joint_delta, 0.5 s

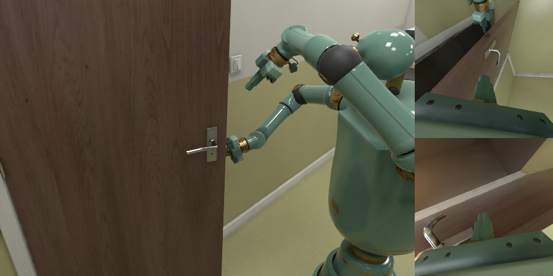R joints 50 74 -84 103 -59 -29 65, 539 -367 895, 92 27 -29, -31 3 -95, 0. L joints 142 -20 -93 70 -108 88 -103, 424 -227 1259, 60 -22 -77, -5 95 -31, 0. Torso joints 332. Camera 565 818 1574, 0 -90 -44, -100 0 0

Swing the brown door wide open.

R504489505487480515510500 L500500500500500500500501
